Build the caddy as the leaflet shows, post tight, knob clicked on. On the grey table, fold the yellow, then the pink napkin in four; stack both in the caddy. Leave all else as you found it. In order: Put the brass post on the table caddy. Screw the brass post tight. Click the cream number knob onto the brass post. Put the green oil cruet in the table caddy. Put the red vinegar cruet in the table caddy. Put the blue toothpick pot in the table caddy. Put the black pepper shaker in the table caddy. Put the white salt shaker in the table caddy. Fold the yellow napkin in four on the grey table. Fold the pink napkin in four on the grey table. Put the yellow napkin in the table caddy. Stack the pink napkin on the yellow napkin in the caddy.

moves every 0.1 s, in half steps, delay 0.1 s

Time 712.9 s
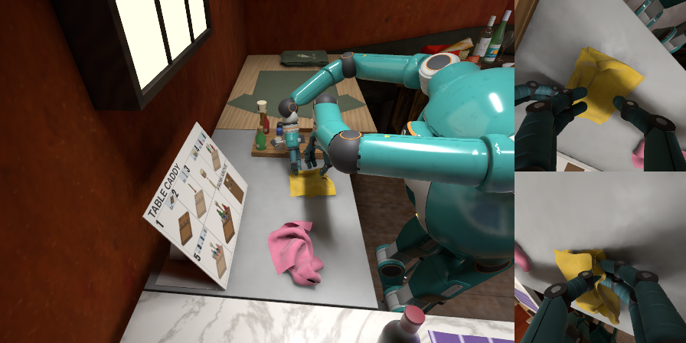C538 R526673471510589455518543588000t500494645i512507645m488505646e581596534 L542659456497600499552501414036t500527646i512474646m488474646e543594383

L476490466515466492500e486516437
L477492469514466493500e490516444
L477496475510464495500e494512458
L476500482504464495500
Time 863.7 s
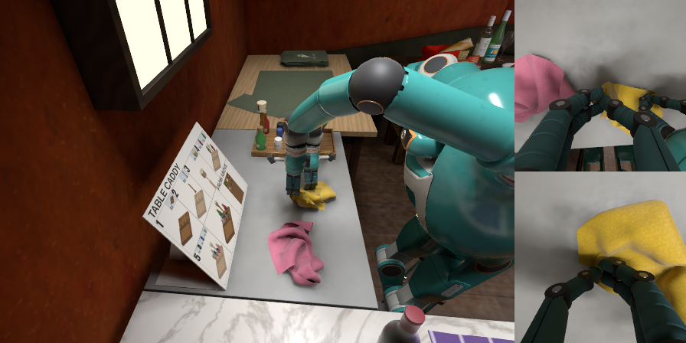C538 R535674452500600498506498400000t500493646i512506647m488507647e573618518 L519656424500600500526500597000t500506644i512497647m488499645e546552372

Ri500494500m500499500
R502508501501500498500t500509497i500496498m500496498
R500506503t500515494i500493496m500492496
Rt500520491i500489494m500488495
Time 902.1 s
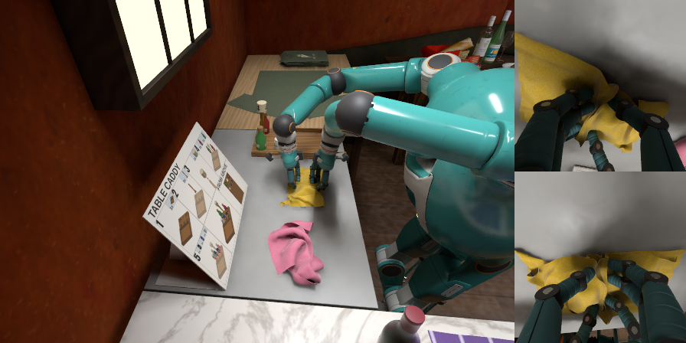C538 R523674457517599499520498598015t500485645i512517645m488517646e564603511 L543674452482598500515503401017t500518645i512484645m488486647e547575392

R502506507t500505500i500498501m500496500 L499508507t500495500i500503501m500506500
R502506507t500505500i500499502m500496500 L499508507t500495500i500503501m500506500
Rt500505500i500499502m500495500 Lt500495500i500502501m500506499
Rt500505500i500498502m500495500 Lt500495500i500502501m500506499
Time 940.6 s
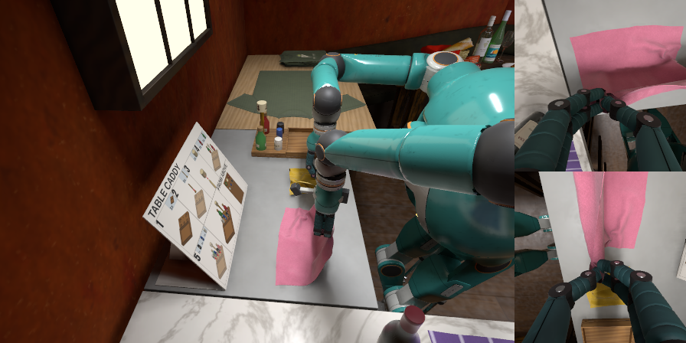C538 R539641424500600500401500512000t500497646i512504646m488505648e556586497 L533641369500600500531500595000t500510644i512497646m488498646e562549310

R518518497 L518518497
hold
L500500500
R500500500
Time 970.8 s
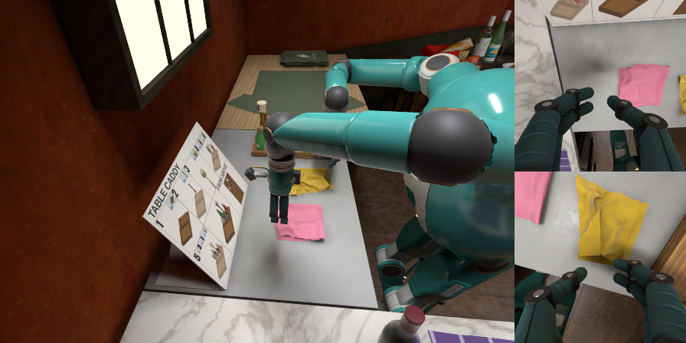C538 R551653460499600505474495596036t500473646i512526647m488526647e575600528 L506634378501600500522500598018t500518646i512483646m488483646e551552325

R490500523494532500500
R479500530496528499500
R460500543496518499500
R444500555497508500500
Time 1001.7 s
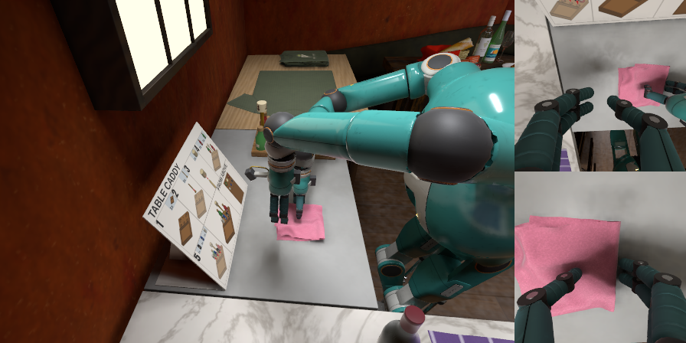C538 R524675425500600502512498599051t500466645i512534647m488534646e559614490 L506634378501600500522500598018t500518646i512483646m488483646e551552325

R500506506
R501506508t500504500i500495500m500495500
R502508510t500505500i500495500m500494500
R502506510t500505500i500495500m500494500
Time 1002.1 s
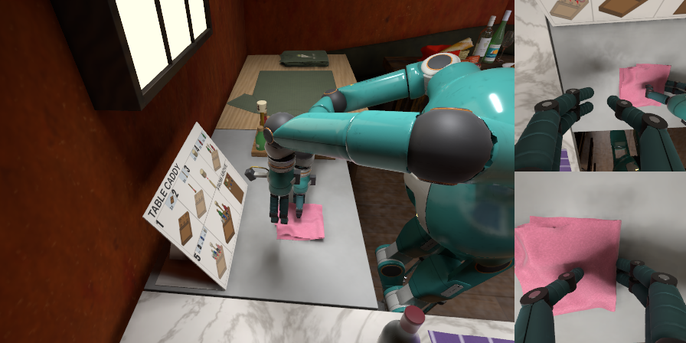C538 R524675425500600501512499599043t500469645i512529647m488529647e559614490 L506634378501600500522500598018t500518646i512483646m488483646e551552325

R501506511i500495500m500494500
R501506511t500505500i500495500m500494500
R502506510i500495500m500494500
R502506510t500504501i500494500m500494500
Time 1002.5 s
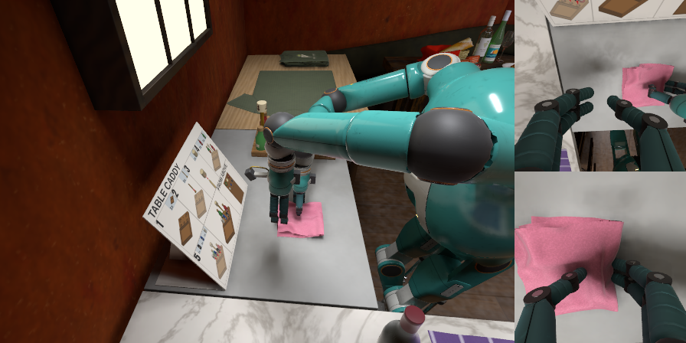C538 R524674427500600501512499599032t500473645i512523647m488522647e559614492 L506634378501600500522500598018t500518646i512483646m488483646e551552325

R502508510t500504501i500494500m500494500
R502508510t500504500i500494499m500494499
R502508510t500505500i500494500m500494500
R502506510t500505500i500495500m500494500
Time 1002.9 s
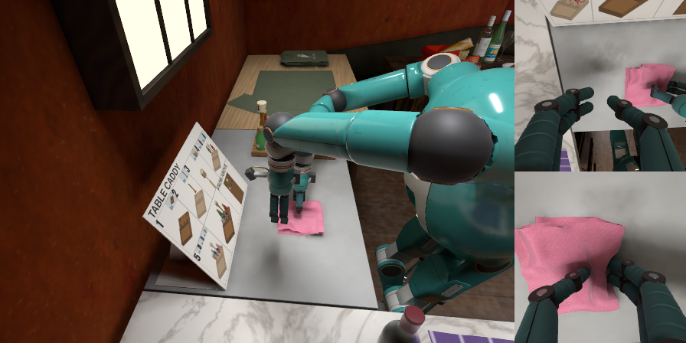C538 R524674428500600501512499599021t500478645i512517647m488516647e560614493 L506634378500600500522500598018t500518646i512483646m488483646e551552325

R502506510t500504500i500495500m500495500
R502506510t500504500i500494499m500494499
R501506508t500504500m500494499
R501506508i500495500m500494500
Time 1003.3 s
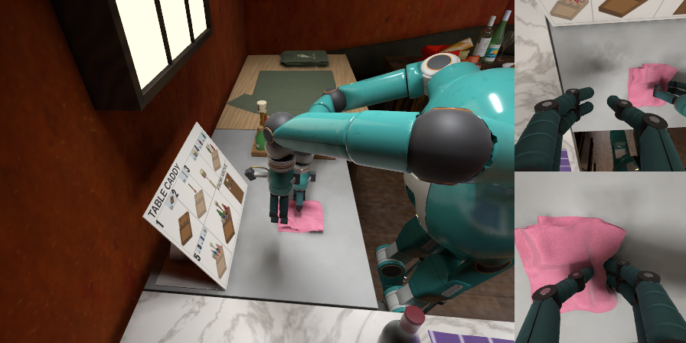C538 R524674429500600502512498599011t500482645i512511647m488510647e560614494 L506634378501600500522500598018t500518646i512483646m488483646e551552325

R502506510t500504500i500495500m500495500
Rt500504500i500495500m500495500
R500508506t500499500i500494499m500494499
Rt500499500i500494499
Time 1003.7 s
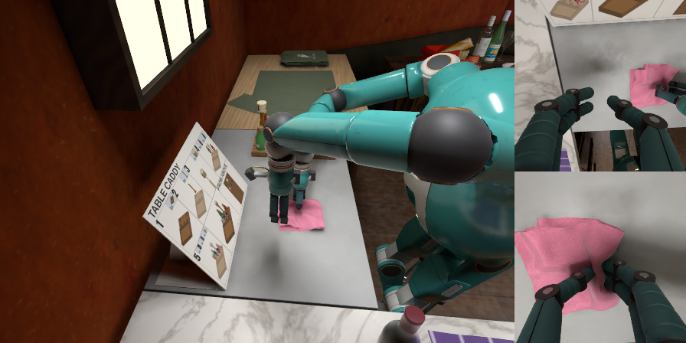C538 R524674430500600502512498599005t500484646i512507647m488505647e560614495 L506634378500600500522500598018t500518646i512483646m488483646e551552325

Ri500494499m500495499
R500506503i500499499m500498499
Rt500507498i500495497m500494497
Rt500513495i500491495m500490495
Rt500516494i500488495m500487494
Rm500488494
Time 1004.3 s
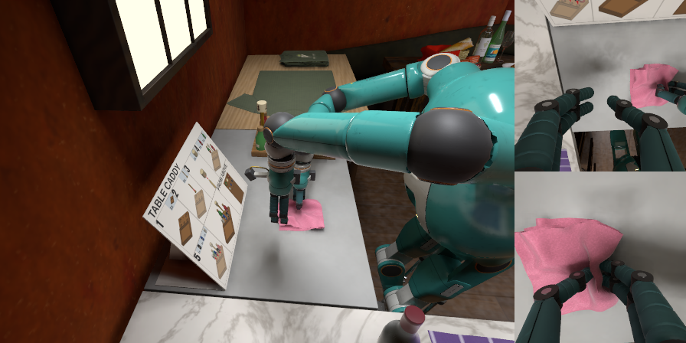C538 R524674431500600502512498599002t500484645i512504646m488502647e560614495 L506634378501600500522500598018t500518646i512483646m488483646e551552325

R502506501
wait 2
R505488515494500500500
R511470530486500501500
R513452546477500502500t500514494
R517444557475500502500m500488494
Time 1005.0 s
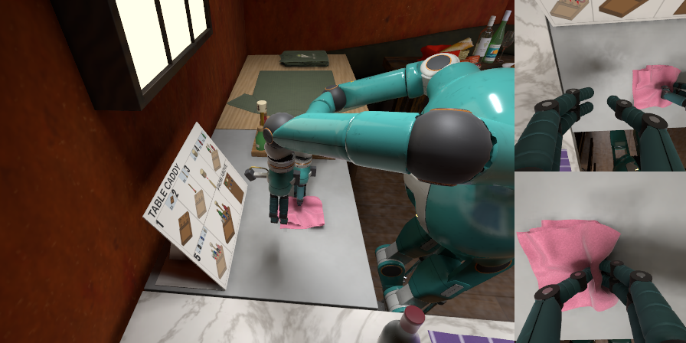C538 R525671433499600497512503599001t500485645i512504646m488502647e562614501 L506634378501600500522500598018t500518646i512483646m488483646e551552325

R520450568480500501500
R524464576484500500500
R524474582487498499500
R525482588492498501500e561478579
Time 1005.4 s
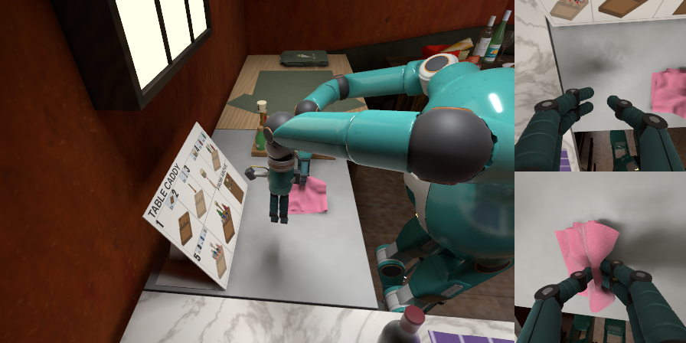C538 R530661447498598481512519598001t500485645i512504646m488502647e572611520 L506634378500600500522500598018t500518646i512483646m488483646e551552325

R525484588492498501500e565474575
R527484587492498501500e569474567
R526484586493498499500e571472562
R526484586493498499500
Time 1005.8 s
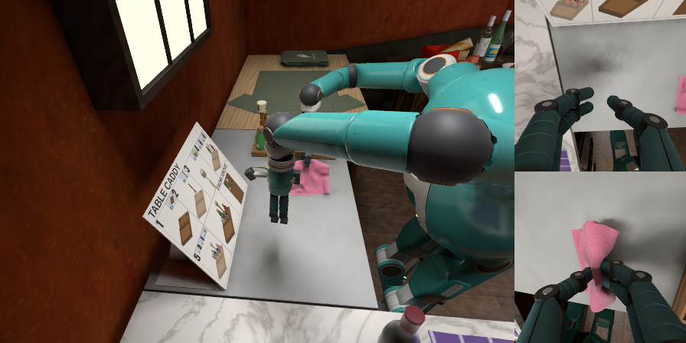C538 R536657466497597475510525596001t500485645i512504646m488502647e587606537 L506634378500600500522500598018t500518646i512483646m488483646e551552325

R525486588493498499500
R522488588492500501500
R518492589493500502500
R515496590494500500500
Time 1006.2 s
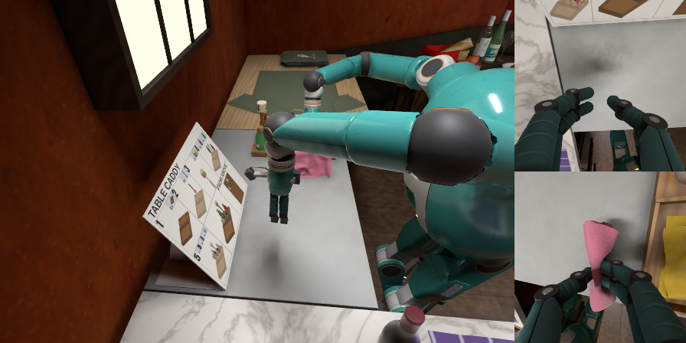C538 R541654485497595469509531595001t500485645i512503646m488502647e603599548 L506634378500600500522500598018t500518646i512483646m488483646e551552325

R513498586493500499500
R511500581492500501500
R511502579492500501500
R511504576492500501500
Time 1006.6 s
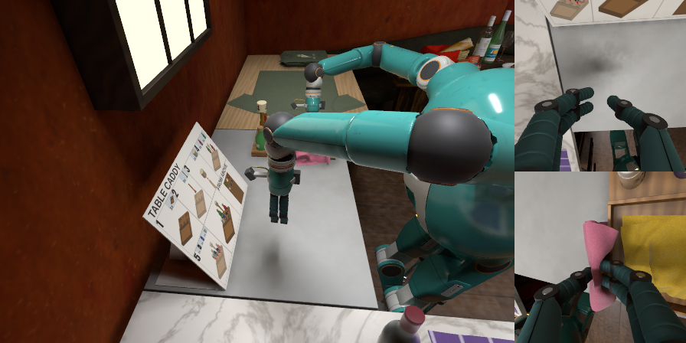C538 R545653506497593463509537593001t500485645i512503646m488502647e618591553 L506634378500600500522500598018t500518646i512483646m488483646e551552325

R508508570492500501500
R507512565492500501500
R507518556
R506524548
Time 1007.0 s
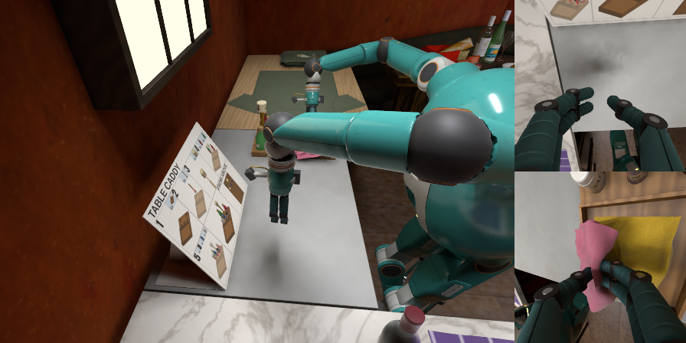C538 R546654519496591458509542590001t500485645i512503646m488502647e622589554 L506634378500600500522500598018t500518646i512483646m488483646e551552325

R506528539500500500500
R504532535
R504532535
R504528532
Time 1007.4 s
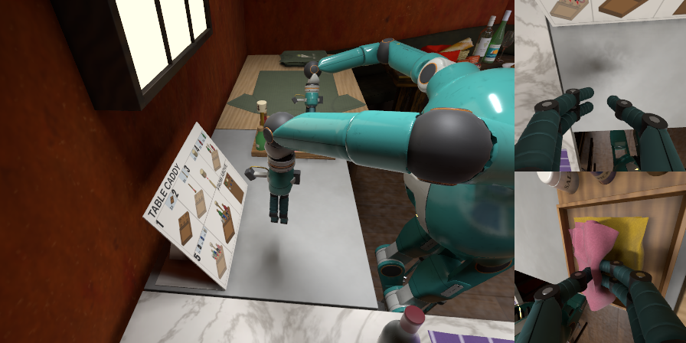C538 R548660528496590457509543590001t500485645i512503646m488502647e623591554 L506634378500600500522500598018t500518646i512483646m488483646e551552325

R503516518
hold
hold
hold
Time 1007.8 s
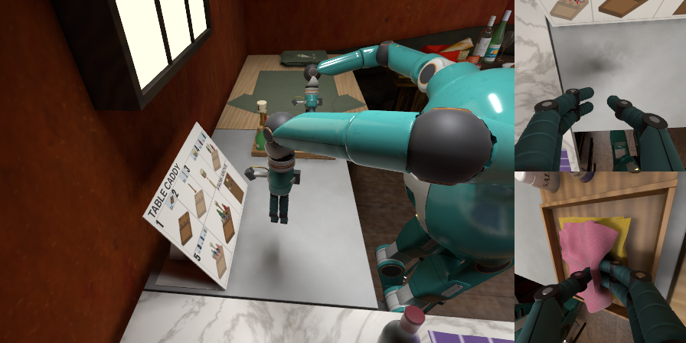C538 R548664533496590457509543590001t500485645i512503646m488502647e623593554 L506634379500600500522500598018t500518646i512483646m488483646e551552325

R499506507
R499512513i500490495
R501510511t500510496i500496497m500495496
R500504506t500502499i500506499m500507499
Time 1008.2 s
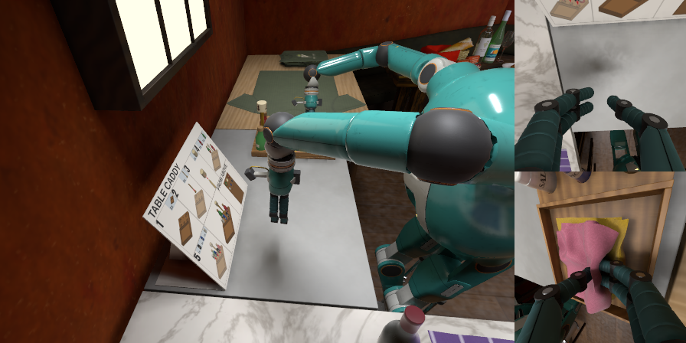C538 R548665534496590457509543590001t500485645i512503646m488502647e623594554 L506634378500600500522500598018t500518646i512483646m488483646e551552325

Rt500497500i500513500m500515500
R500500500t500495501i500514501m500515501
Ri500510501m500511501
Ri500504500m500504500
